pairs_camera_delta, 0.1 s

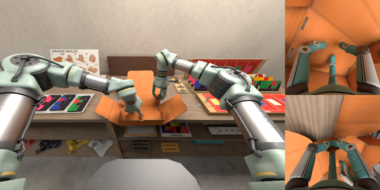R 108 17 610, 0 83 55, -48 49 -73, 1, tips 0 -8 146, 7 3 146, -9 5 147. L -31 97 580, 16 50 85, 37 -83 42, 40, tips 0 28 146, 24 -14 147, -24 -14 147. Base. Head 0 37. Camera 453, 0 -79 -61

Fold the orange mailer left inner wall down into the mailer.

R: position x=+1 y=+15 z=-18 rotation rx=+6.4 ry=+0.0 rz=+0.0 grip=-1 thumb thumb_x=+0 thumb_y=+8 thumb_z=-4 index index_x=-10 index_y=-5 index_z=-6 middle middle_x=+13 middle_y=-8 middle_z=-8 | L: position x=-1 y=+12 z=+6 rotation rx=-0.6 ry=-0.2 rz=+0.4 grip=+29 thumb thumb_x=+0 thumb_y=+0 thumb_z=+0 index index_x=+11 index_y=-10 index_z=+4 middle middle_x=-22 middle_y=-19 middle_z=+4 | base forward=+0 left=+0 turn_left=+0.0 | head pan=-0.1 tilt=+0.0
